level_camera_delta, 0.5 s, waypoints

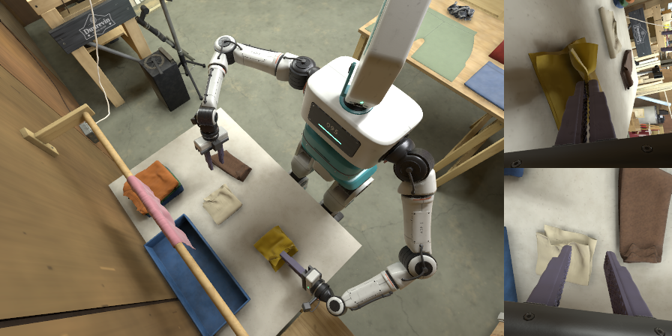R -192 991 484, -2 97 -24, 77 17 62, 44. L 88 1105 118, -65 35 68, -13 -93 36, 4. Base. Camera 1152, -3 91 42, 100 4 0

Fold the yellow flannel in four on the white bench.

L508499493500500500512 B500500500
